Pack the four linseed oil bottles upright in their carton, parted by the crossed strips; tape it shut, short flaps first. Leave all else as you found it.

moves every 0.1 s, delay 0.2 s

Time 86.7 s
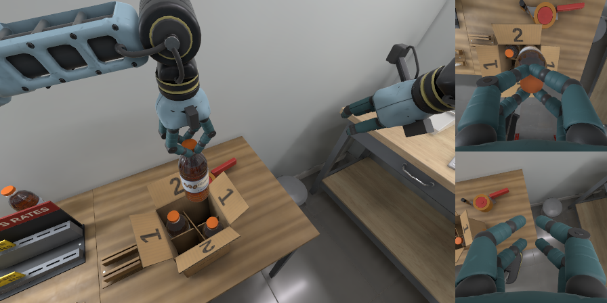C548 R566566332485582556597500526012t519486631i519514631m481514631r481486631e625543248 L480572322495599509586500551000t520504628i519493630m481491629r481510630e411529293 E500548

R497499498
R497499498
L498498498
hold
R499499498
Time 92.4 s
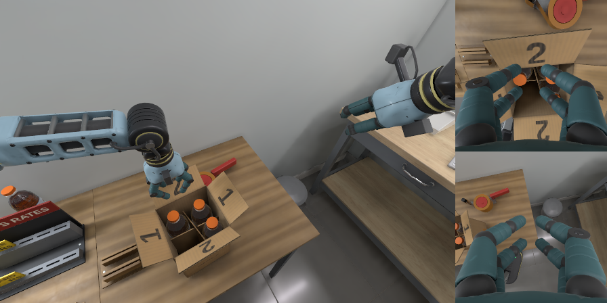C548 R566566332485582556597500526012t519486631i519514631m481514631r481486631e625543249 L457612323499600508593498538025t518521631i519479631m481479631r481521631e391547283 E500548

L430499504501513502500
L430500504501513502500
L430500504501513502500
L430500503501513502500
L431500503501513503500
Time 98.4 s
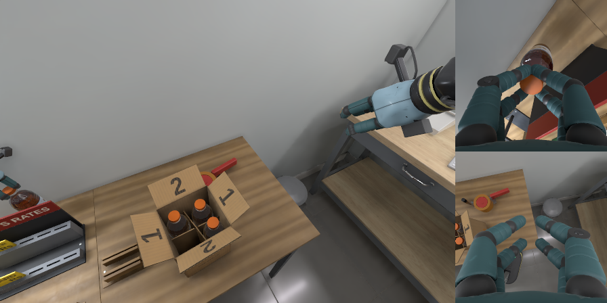C548 R566566332485582556597500526012t519486631i519514631m481514631r481486631e626543249 L329636334488598513589517458000t519506629i519494629m481489630r481513630e382560269 E500548

L503440496t499487493i500523485m500526484r500471483
L503431496m500527484
L503427496t499489494
L503426496m500526484
L503426496
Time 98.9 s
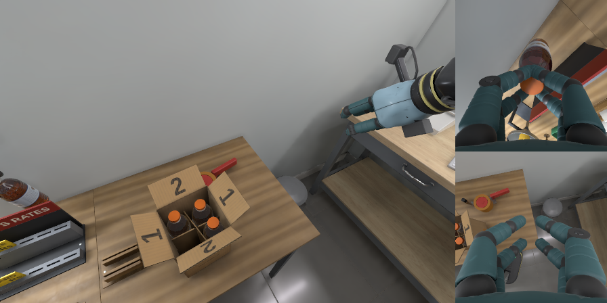C548 R566566332485582556597500526012t519486631i519514631m481514631r481486631e626543249 L329615333487598513589517458000t519503627i519497628m481490630r481513630e378551262 E500548

L503426496
L504426496e506475510
L507429495e508475508
L520441493e501482497
L535455490e495493481
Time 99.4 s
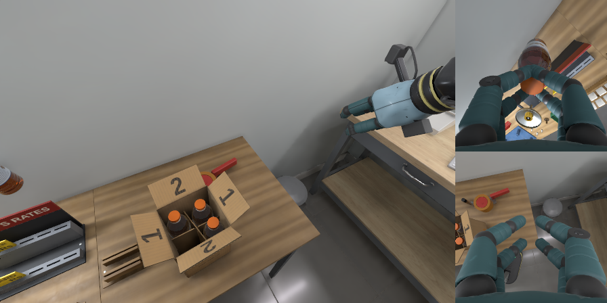C548 R566566332485582556597500526012t519486631i519514631m481514631r481486631e626543249 L329585332488598513589517458000t520503627i519498628m481491630r481513630e379542262 E500548

L552470487
L562480485
L569485484
L571488483500499499500
L572491483500496499500
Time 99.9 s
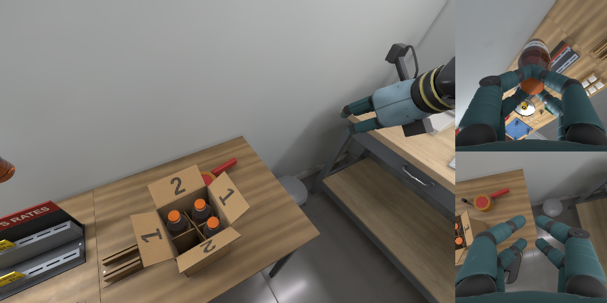C548 R566566332485582556597500526012t519486631i519514631m481514631r481486631e626543249 L343570329487598513589518458000t520503627i519498628m481491630r481513630e376541253 E500548

L572493482499492499500
L572495482499488498500
L571497481499485498500
L571498481500483498500
L571498481500483499500
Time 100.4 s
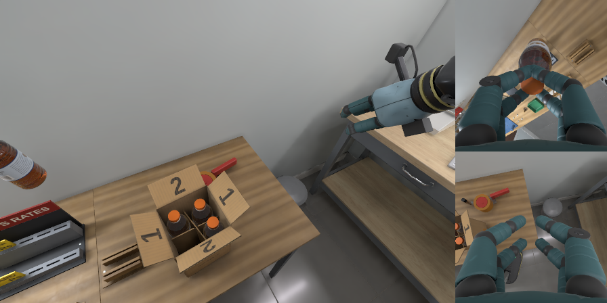C548 R566566333485582556597500526012t519486631i519514631m481514631r481486631e626543249 L375566322485598512593518468000t520503627i519498628m481491630r481513630e373545246 E500548

L571498481500482499500e504488513
L571498481499482499500
L571498481499482498500
L571499481499482498500
L571499481500482498500
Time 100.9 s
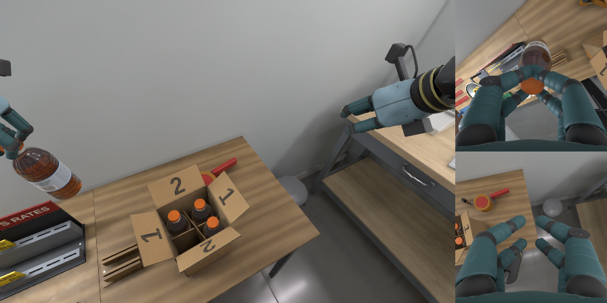C548 R566566333485582556597500526012t519486631i519514631m481514631r481486631e626543249 L401566315483598509598518490000t520503627i519497628m481491630r481513630e374542250 E500548

L571499481500482499500
L571499480499482499500e523472537
L571499480499482499500e528470538
L570498480499482499500e534469538
L570499480499482499500e539470538
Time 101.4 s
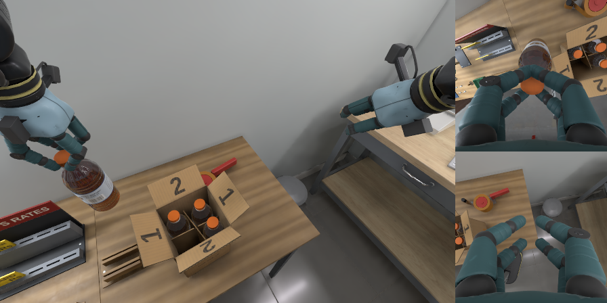C548 R566566332485582556597500526012t519486631i519514631m481514631r481486631e625543249 L430566308482598505597517516000t520503627i519497628m481491630r481513630e380533263 E500548

L570499481499482498500e544472537
L569500481500482498500e548473534
L561505483500484499500e546479529
L551511485500487499500e540486524
L533517489499492499500e526495517
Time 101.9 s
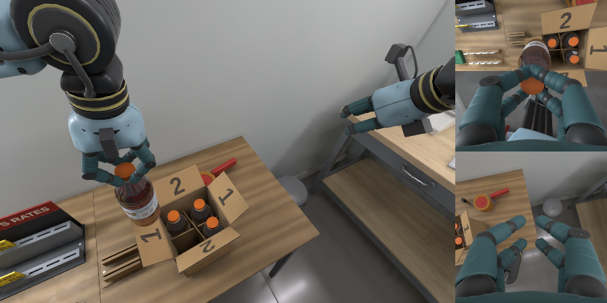C548 R566566332485582556597500525012t519486631i519514631m481514631r481486631e625543249 L462567300481598500589517542000t520503627i519497628m481491630r481513630e400518281 E500548

L516518494
L504513497
L499507498
hold
hold
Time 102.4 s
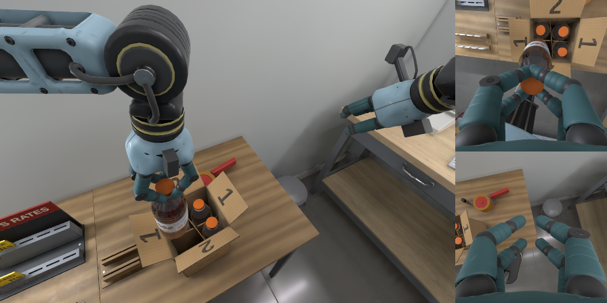C548 R566566332485582556597500526012t519486631i519514631m481514631r481486631e625543249 L472573297482598497585517550000t520503627i519497628m481491630r481513630e407518285 E500548

hold
hold
hold
L498498498
hold
